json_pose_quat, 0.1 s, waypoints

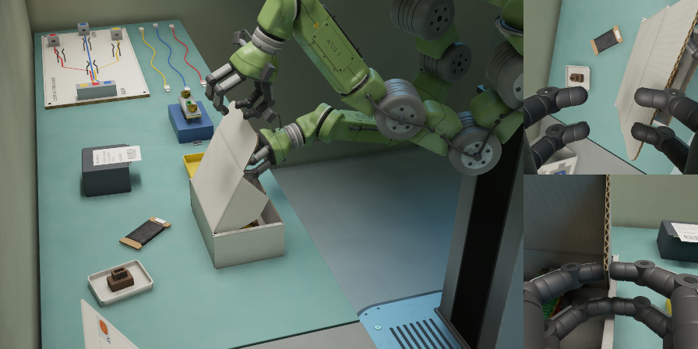R 592 -101 112, 97 8 -23, 10 -99 6, 0, tips 18 -9 130, 18 5 130, -18 6 130, -18 -6 130. L 619 35 311, 45 -11 -89, -87 -26 -41, 39, tips 18 27 131, 18 -27 131, -18 -27 131, -18 28 131. Base. Camera 901 1200 891, -24 -82 -52, -96 29 0
{"right": {"position": [0.592, -0.101, 0.112], "rotation": [0.009, -0.782, -0.056, -0.621], "gripper": 0.000, "thumb": [0.018, -0.009, 0.130], "index": [0.018, 0.005, 0.130], "middle": [-0.018, 0.006, 0.130], "ring": [-0.018, -0.006, 0.130]}, "left": {"position": [0.619, 0.035, 0.311], "rotation": [0.099, -0.764, 0.600, -0.215], "gripper": 0.039, "thumb": [0.018, 0.027, 0.131], "index": [0.018, -0.027, 0.131], "middle": [-0.018, -0.027, 0.131], "ring": [-0.018, 0.028, 0.131]}, "base": [0.000, 0.000, 0.000]}

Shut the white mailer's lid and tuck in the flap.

{"right": {"position": [0.591, -0.102, 0.110], "rotation": [0.009, -0.783, -0.059, -0.619], "thumb": [0.018, 0.000, 0.124], "index": [0.018, -0.008, 0.121], "middle": [-0.018, -0.009, 0.120], "ring": [-0.018, 0.008, 0.120]}, "left": {"position": [0.644, 0.011, 0.284], "rotation": [0.107, -0.724, 0.667, -0.144], "thumb": [0.018, 0.028, 0.131], "index": [0.018, -0.028, 0.130], "ring": [-0.018, 0.027, 0.131]}, "base": [0.001, 0.000, 0.000]}
